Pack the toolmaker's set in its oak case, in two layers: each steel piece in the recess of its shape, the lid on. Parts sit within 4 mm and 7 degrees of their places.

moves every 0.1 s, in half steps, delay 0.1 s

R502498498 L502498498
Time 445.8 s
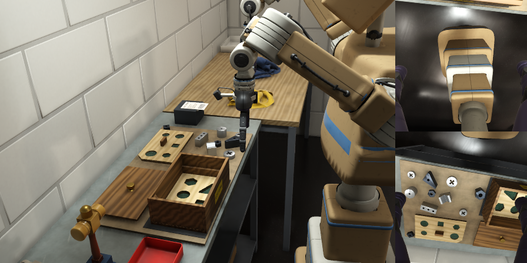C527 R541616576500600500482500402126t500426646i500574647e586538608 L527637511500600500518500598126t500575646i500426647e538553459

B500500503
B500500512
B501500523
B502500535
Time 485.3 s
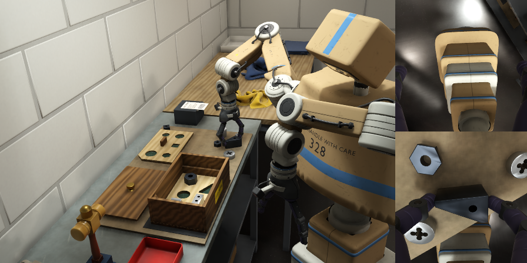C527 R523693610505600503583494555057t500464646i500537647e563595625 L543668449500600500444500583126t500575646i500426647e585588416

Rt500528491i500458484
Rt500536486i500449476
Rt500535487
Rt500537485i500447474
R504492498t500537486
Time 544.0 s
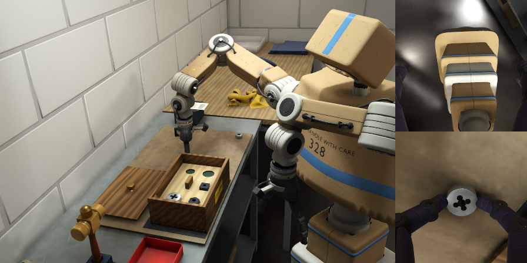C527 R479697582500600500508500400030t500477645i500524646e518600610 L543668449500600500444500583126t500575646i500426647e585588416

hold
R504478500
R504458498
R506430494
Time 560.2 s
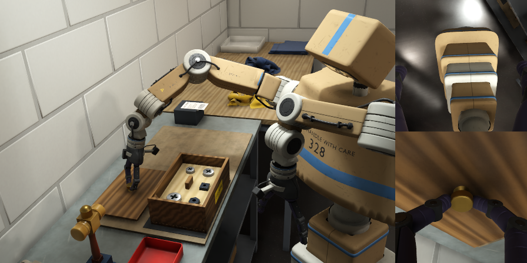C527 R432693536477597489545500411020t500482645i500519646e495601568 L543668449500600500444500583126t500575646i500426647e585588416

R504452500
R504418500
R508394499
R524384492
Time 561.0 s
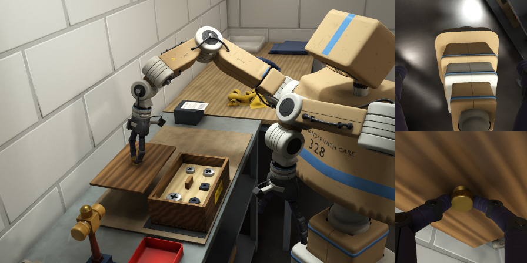C527 R445663532477597489545500411020t500482645i500519646e506582574 L543668449500600500444500583126t500575646i500426647e585588416

R612480467
R612488465
R612490465
R612494467
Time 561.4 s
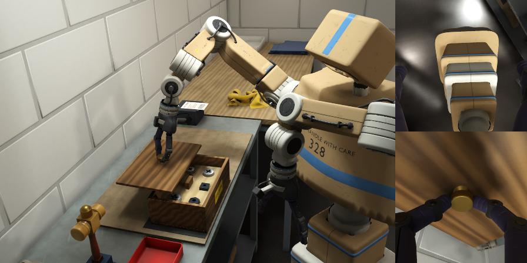C527 R467660525476596489545501411020t500482645i500519646e512577579 L543668449500600500444500583126t500575646i500426647e585588416

R606500469498500498500e508492499
R584510474e498500494
R555516482e487508491
R527512490
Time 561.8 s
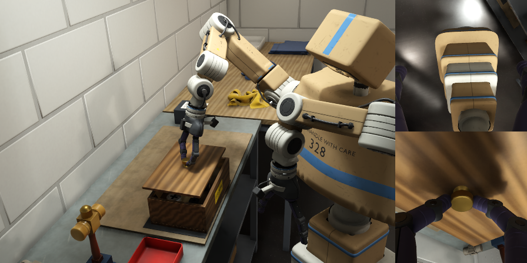C527 R484663520476596488545500411020t500482645i500519646e512576579 L543668449500600500444500583126t500575646i500426647e585588416

hold
hold
hold
R504506500
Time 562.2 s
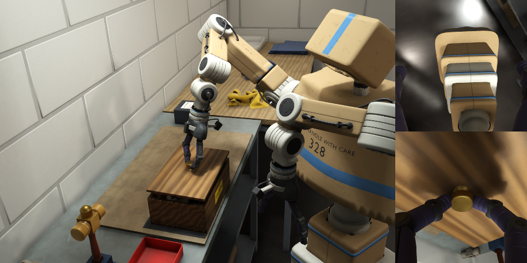C527 R485664520477597488545500411020t500482645i500519646e512577579 L543668449500600500444500583126t500575646i500426647e585588416

R504518500498498498500
R502522502
R502516502
R504508500
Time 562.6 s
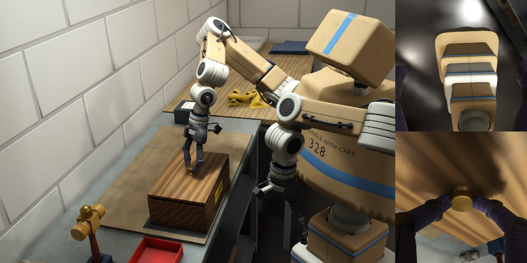C527 R485669520478597487546499411020t500482645i500519646e510579579 L543668449500600500444500583126t500575646i500426647e585588416

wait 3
Rt500525488i500463479
Rt500509497i500486495
Rt500499500i500501500
R502492500t500497500i500503500
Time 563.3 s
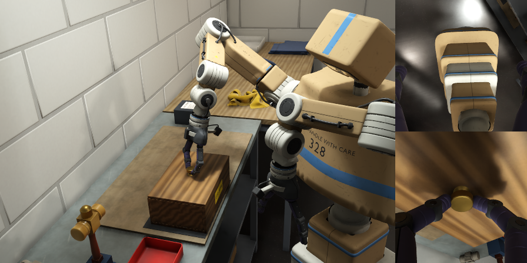C527 R485669520478597487546499411021t500482645i500519646e510579579 L543668449500600500444500583126t500575646i500426647e585588416

R502478500t500496500i500503500
R504460500t500500499i500499500
R508434501t500493500i500506500
R512414505t500485501i500515501
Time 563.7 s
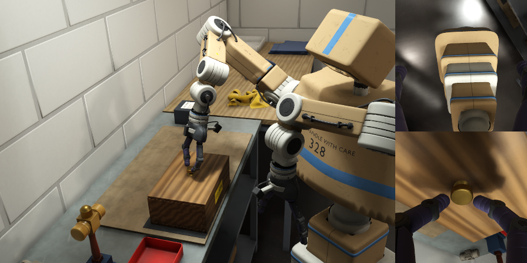C527 R485664520478597487546498411027t500479645i500522646e513576580 L543668449500600500444500583126t500575646i500426647e585588416

R523404509t500484501i500516500
R531410512
R531432512t500495500
R525454510i500502500
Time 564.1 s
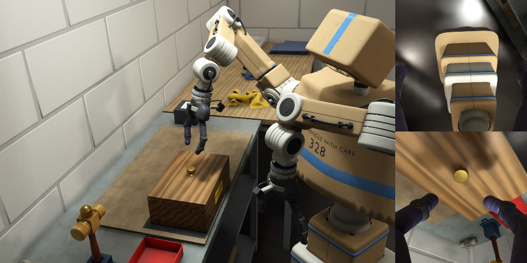C527 R490645522478597486546498411057t500463646i500537646e522570585 L543668449500600500444500583126t500575646i500426647e585588416

R514476507
hold
hold
hold
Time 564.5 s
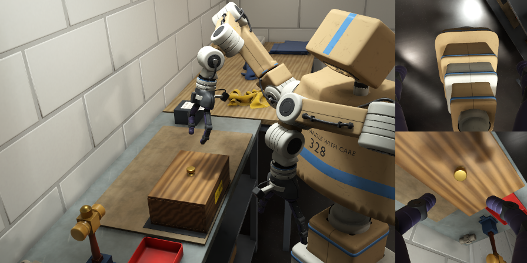C527 R492642523478597487546498411060t500462646i500538646e524569585 L543668449500600500444500583126t500575646i500426647e584588416

R504496500
hold
hold
hold
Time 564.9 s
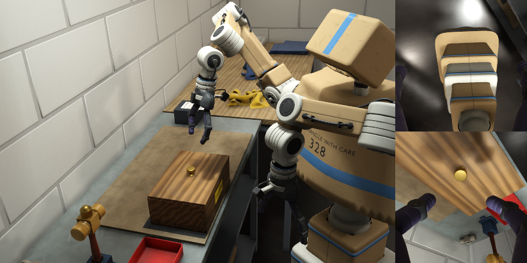C527 R492641523478597487546499411060t500462646i500538646e524569585 L543668449500600500444500583126t500575646i500426647e585588416

hold
hold
hold
hold
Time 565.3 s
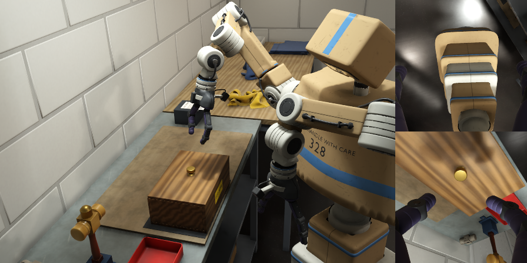C527 R492641523478597487546499411060t500462646i500538646e524569585 L543668449500600500444500583126t500575646i500426647e585588416

done
